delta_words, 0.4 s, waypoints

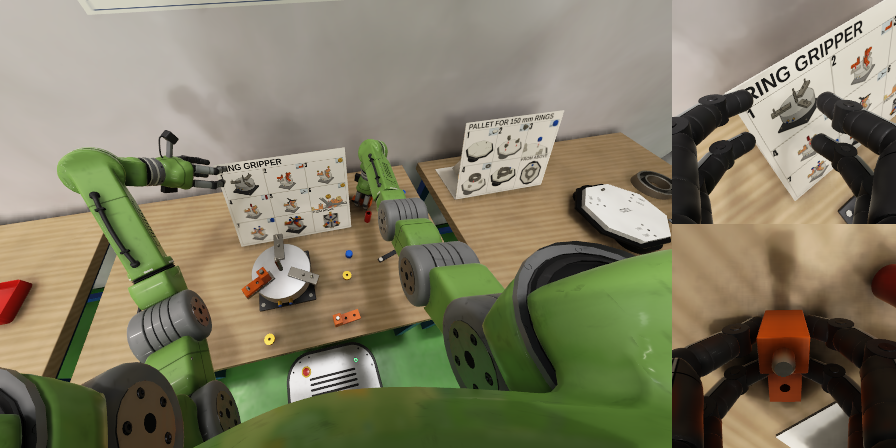R 121 729 602, 0 100 0, -47 0 -88, 21, tips 18 -18 145, 18 19 145, -18 19 145, -18 -19 145. L -346 442 473, 33 65 69, 90 0 -43, 45, tips 18 31 147, 18 -31 147, -18 -31 147, -18 31 147. Base. Camera 743, 0 83 56, 100 0 0

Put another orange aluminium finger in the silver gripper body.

R left 1 up 7 away 1 close 15t500524489i500467484m500468484r500533484 L open 1t500501500i500500500m500500500r500500500 B500500500
